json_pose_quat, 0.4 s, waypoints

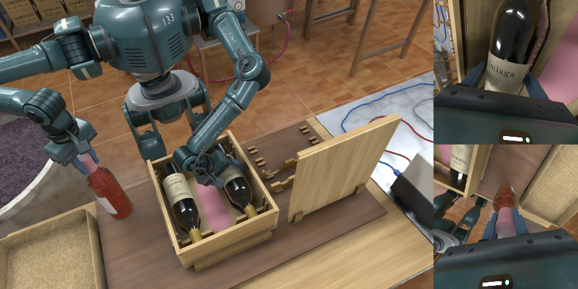R 384 -280 283, 1 1 -100, 64 -77 0, 29. L 446 88 72, -2 60 -80, 0 -80 -60, 81. Base. Camera 950 -92 876, -61 18 -77, 39 92 -9
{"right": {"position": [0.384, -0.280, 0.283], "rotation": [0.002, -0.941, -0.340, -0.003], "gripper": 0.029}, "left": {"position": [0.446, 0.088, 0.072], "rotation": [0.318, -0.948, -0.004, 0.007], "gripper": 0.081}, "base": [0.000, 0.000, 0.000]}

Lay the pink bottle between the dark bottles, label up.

{"right": {"position": [0.384, -0.280, 0.288], "gripper": 0.000}, "left": {"position": [0.446, 0.088, 0.068], "rotation": [0.319, -0.948, -0.003, 0.007]}}
